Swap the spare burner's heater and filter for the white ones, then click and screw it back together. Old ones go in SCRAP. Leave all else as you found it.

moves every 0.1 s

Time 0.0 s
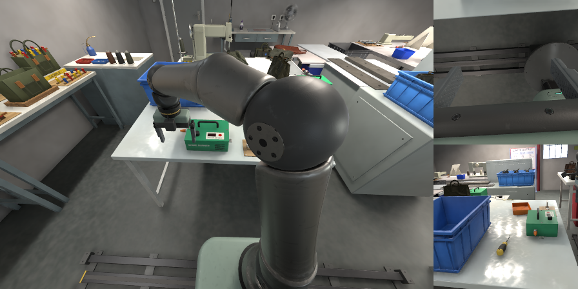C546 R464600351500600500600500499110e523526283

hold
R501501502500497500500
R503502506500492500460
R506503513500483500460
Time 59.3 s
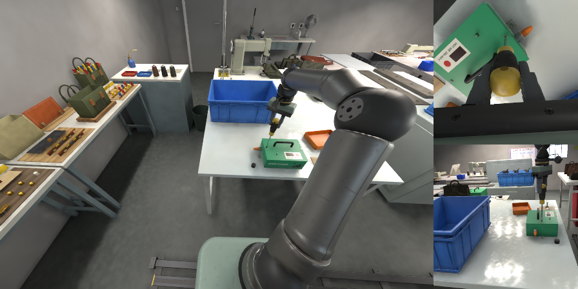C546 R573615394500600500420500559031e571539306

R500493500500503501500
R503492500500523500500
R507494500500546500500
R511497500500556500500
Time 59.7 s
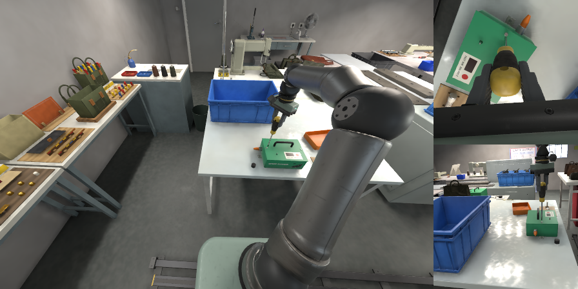C546 R575612394499600500455500589031e569538305

R516498499500557500500
R521499499500557500500
R525499498500557500500
R527499498500557500500
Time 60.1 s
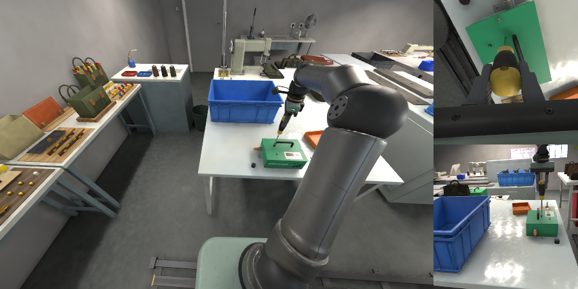C546 R585612394499600501539500592031e567538306

R530499498500557500500
R531500498499557500500
R533500497499557500500
R533500498500557499500
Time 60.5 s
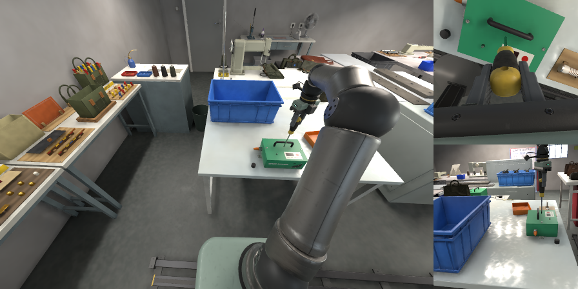C546 R599612393499600501596500529031e568540308

R532501498500557499500
R531501498500557500500
R530500498500557500500
R528501499500557500500
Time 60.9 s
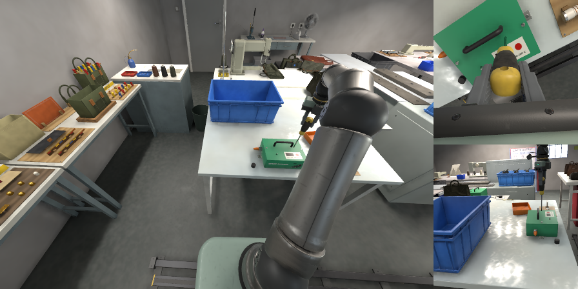C546 R613612392500600500584500446031e569543313

R525502499500557500500
R521502499500557500500e505509508
R516501500500557499500
R512501500500557499500
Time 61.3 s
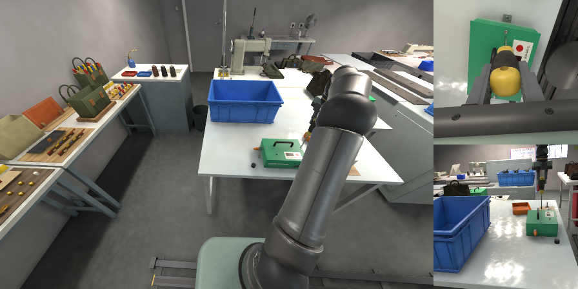C546 R621613392501600500523500403031e571547317

R507501500500553500500
R504501500500533500500
hold
hold
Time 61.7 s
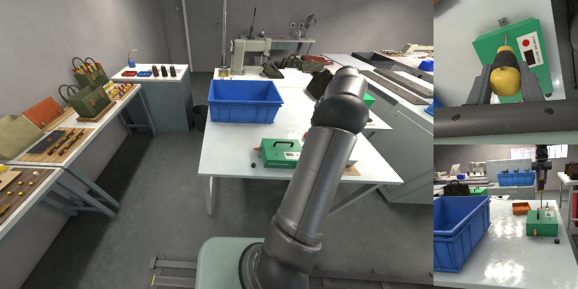C546 R623613392501600500473500404031e570549319

R500500500500500500500
R500500500
hold
R500502499
R499505499
R499506500
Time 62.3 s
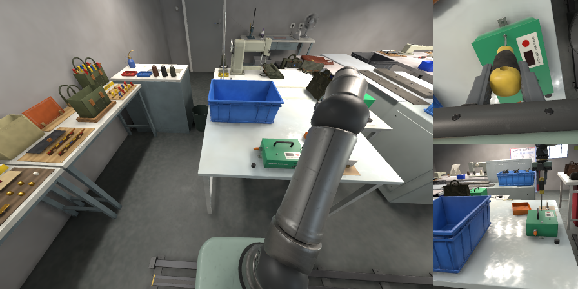C546 R623614392501600499472500404031e570549319

R500505500
R500504500
R499504500500497501500
R500504500499478501500
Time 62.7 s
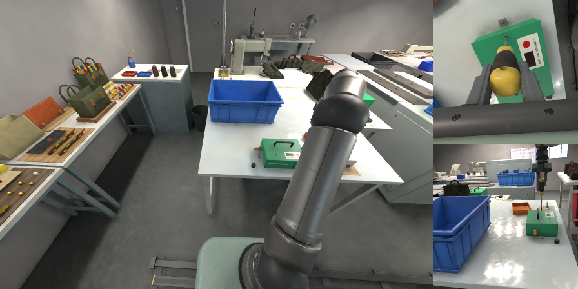C546 R623616392501600500474500403031e570549319

R500504500499458501500
R500504499500448501500
R500503499500446501500
R500503500499447500500
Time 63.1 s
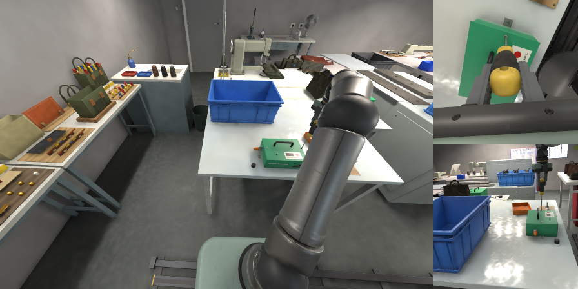C546 R623616392501600500544500410031e573548317

R500503500499447500500
R501503499500446501500
R501503499500446501500
R500503500500447500500
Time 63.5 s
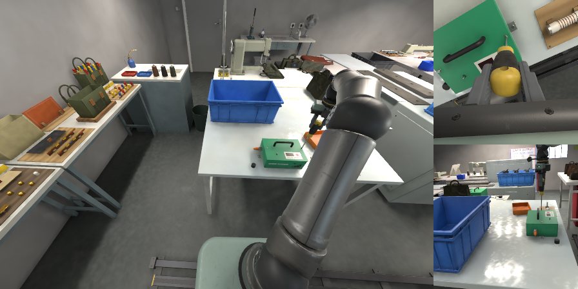C546 R623616392501600501595500469031e576548314

R500503500499450500500
R501503500499469501500
R501503500500489501500
hold
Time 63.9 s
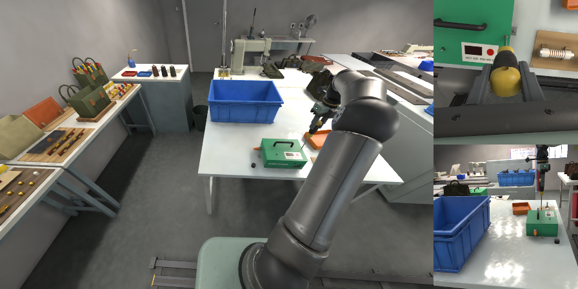C546 R623616392500600501599500516031e579548313

hold
R500503500500475500500
R500503501500450500500
R500503501500441501500
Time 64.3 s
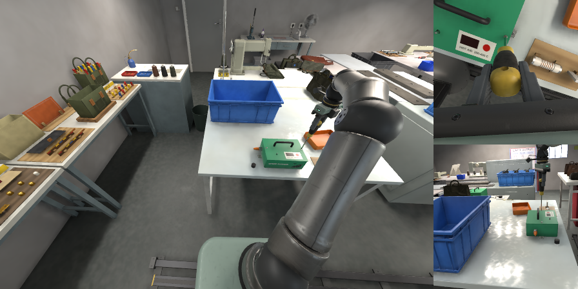C546 R623616392500600501586499551031e581548312

R500503501500441501500
R500503500500440500500
R500503501500440500500
R500503501500441501500
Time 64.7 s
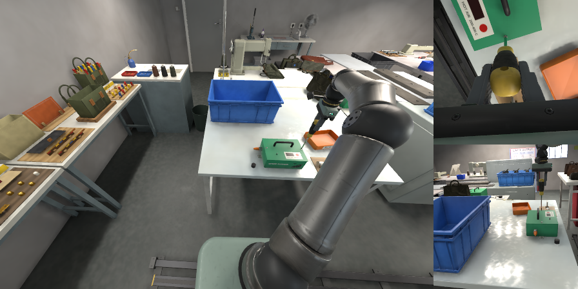C546 R623616392500600500525499597031e585550311

R500503501500445501500
R500503500500465501500
R500503500500487501500
hold
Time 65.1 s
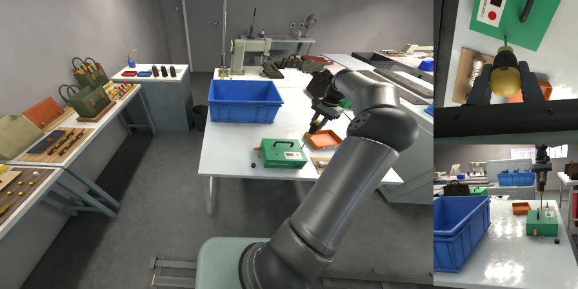C546 R623616393500600500463500593031e588551310

hold
R500500500
R500498500500504500500
R500498500500525500500
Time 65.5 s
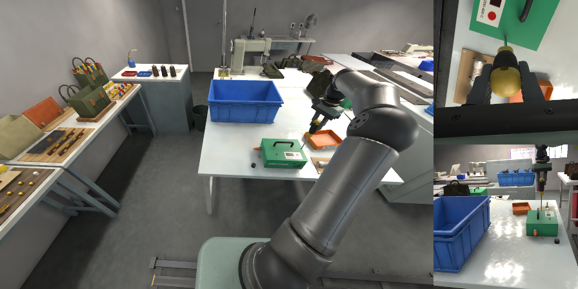C546 R623615393500600500469500595031e587551310

R500498499500547500500e495497501
R500499499500557500500
R500499499500558500500
R500500500500558500500
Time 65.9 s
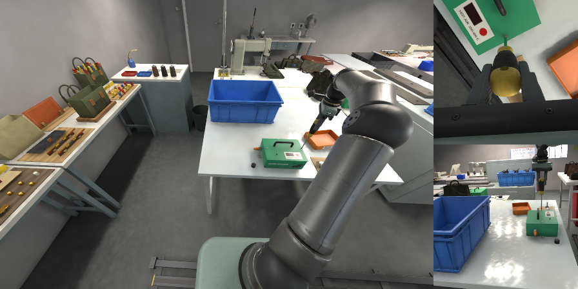C546 R623615392499600501551500586031e584549311

R500500500500559500500
R500500499500559500500
R499500499500559500500
R499500500500559500500
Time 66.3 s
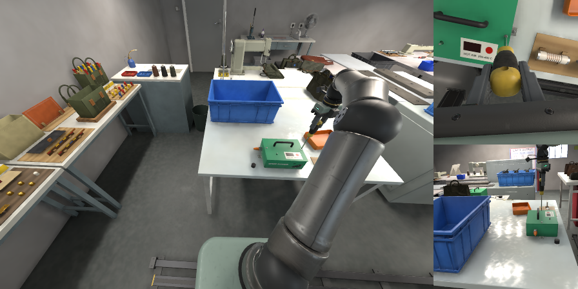C546 R623615392500600501597500524031e580548312

R499499500500559500500
R500500500500559500500
R500500500500558500500
R500500500499558500500
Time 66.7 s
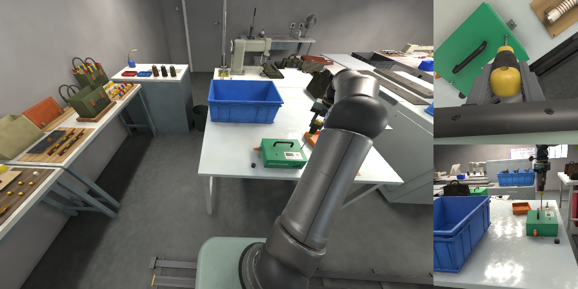C546 R623615392501600500573500432031e575548315

R499500500500559500500
R499500500500559500500
R499499500500559500500
R500500501500559500500
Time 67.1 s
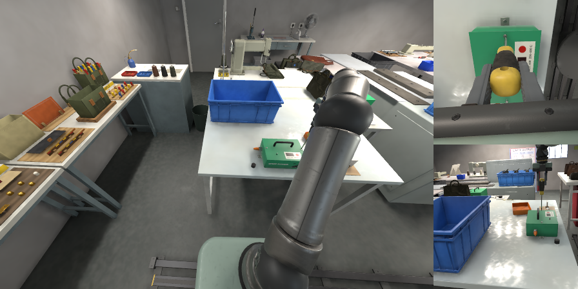C546 R622615392501600500492500400031e571548318

R500500501500559500500
R500500501500559500500
R500500501500559500500
R500500500500559500500
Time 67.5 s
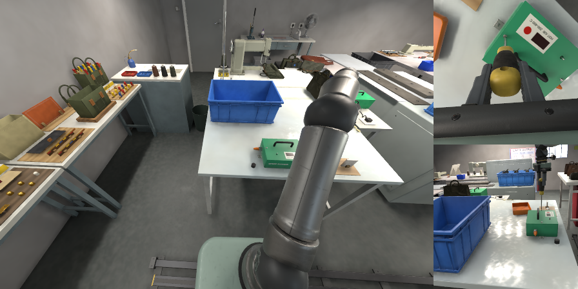C546 R623615392500600499417500445031e567550322

R500500500500555500500
R500502500500534500500
R500505500500508500500
R500505500500478500500
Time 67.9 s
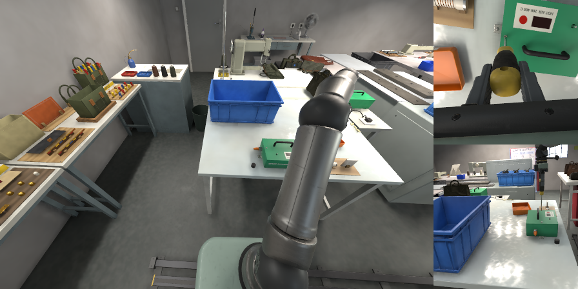C546 R623616393501600500403500476031e565551323

R499504500500455500500
R499503499500445501500
R500503499499443501500
R500503500499443501500
